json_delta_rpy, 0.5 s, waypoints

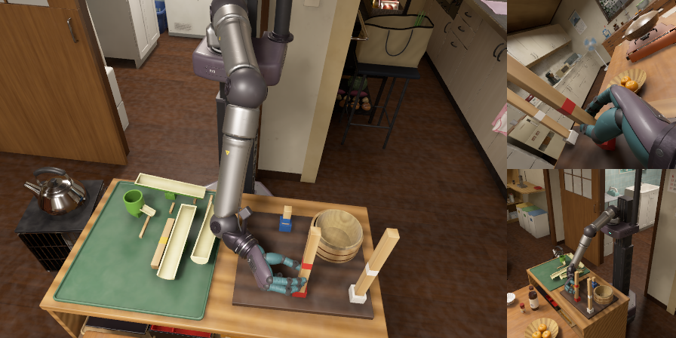R 667 317 110, -6 98 -21, 100 7 3, 16, tips 18 23 124, 23 53 126, 8 54 125, -10 42 56, -22 42 51. Base. Camera 1071 246 853, -71 -10 -70, -18 98 4

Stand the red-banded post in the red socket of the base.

{"arm": {"position": {"x": 0.4, "y": 1.9, "z": 0.3}, "rotation": {"roll": -0.5, "pitch": 0.4, "yaw": 0.0}, "grip": 0.00, "thumb": {"thumb_x": -0.1, "thumb_y": 35.0, "thumb_z": -13.0}, "index": {"index_x": -3.0, "index_y": -18.9, "index_z": -9.4}, "middle": {"middle_x": -3.0, "middle_y": -15.2, "middle_z": -8.2}, "ring": {"ring_x": -0.1, "ring_y": 0.1, "ring_z": -0.2}, "little": {"little_x": 0.7, "little_y": -0.9, "little_z": 0.0}}, "base": {"forward": 0.0, "left": 0.5, "turn_left": 0.0}}
